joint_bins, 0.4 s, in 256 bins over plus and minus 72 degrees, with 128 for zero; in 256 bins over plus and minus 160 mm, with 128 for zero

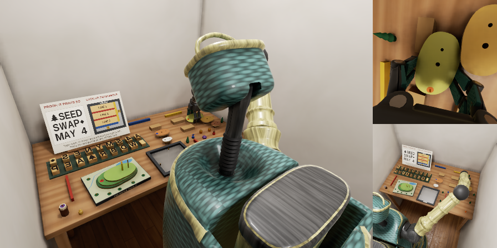R joints 137 33 3 88 -43 -37 -73, 837 -534 28, 23 -9 -97, -96 14 -24, 83. Torso joints 516. Base. Camera -219 348 740, 69 -54 -49, -59 -80 5

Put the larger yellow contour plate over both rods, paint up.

124 129 136 114 137 105 119 159 128 128 128 128
